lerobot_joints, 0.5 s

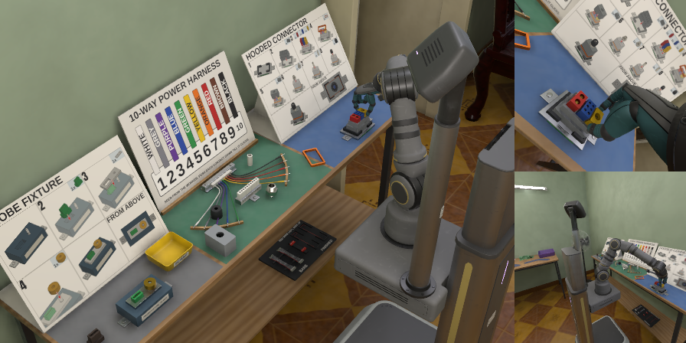R joints 18 22 -41 104 59 53 -90, 404 -296 58, 0 1 -100, 100 2 0, 12, tips 12 23 104, 12 58 105, 5 38 52. Torso joints 416. Base. Camera -544 1335 1372, 50 -58 -64, -77 -63 -2
{"j1.pos": 17.6, "j2.pos": 21.5, "j3.pos": -40.9, "j4.pos": 103.8, "j5.pos": 59.3, "j6.pos": 52.8, "j7.pos": -90.1, "grip.pos": 15, "thumb_x.pos": 11.6, "thumb_y.pos": 22.8, "thumb_z.pos": 103.8, "index_x.pos": 12.2, "index_y.pos": 57.6, "index_z.pos": 104.8, "middle_x.pos": 5.4, "middle_y.pos": 37.7, "middle_z.pos": 52.5, "t1.pos": 415.8, "forward.pos": 0.0, "left.pos": 0.0, "turn_left.pos": 0.0}

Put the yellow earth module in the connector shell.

{"j1.pos": 17.5, "j2.pos": 21.1, "j3.pos": -41.1, "j4.pos": 103.1, "j5.pos": 58.4, "j6.pos": 53.8, "j7.pos": -89.4, "grip.pos": 20, "thumb_x.pos": 11.7, "thumb_y.pos": 19.6, "thumb_z.pos": 104.0, "index_x.pos": 12.1, "index_y.pos": 60.7, "index_z.pos": 105.0, "middle_x.pos": 5.4, "middle_y.pos": 37.7, "middle_z.pos": 52.4, "t1.pos": 415.7, "forward.pos": 0.0, "left.pos": -0.2, "turn_left.pos": 0.0}
